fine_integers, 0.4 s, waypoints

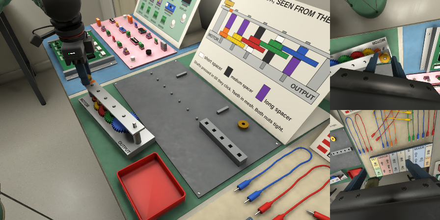R 659 -479 282, 0 0 -100, 0 -100 0, 110. L 491 167 92, 0 0 -100, 37 93 0, 37. Camera 421 -437 485, 34 63 -70, 86 -51 -4
65900,-47923,28232,-31403,-3,31,11000,49098,16674,9150,5855,30846,-21,3696

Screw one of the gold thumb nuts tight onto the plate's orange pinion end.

65910,-47918,28231,-31399,-7,40,11000,49056,16661,9134,-8014,30361,13,3696
